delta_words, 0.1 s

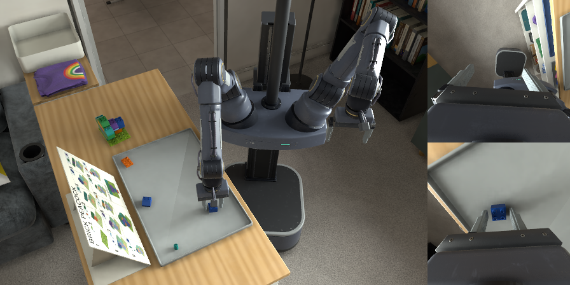R -19 1321 861, 0 100 0, -99 0 -16, 48. L 426 1038 936, 0 100 0, -100 0 7, 110. Base. Camera 1348, -1 75 66, 100 1 0

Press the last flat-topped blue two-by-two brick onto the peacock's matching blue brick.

R left 1 near 1 tipaway 0 close 40 L right 0 B500500500
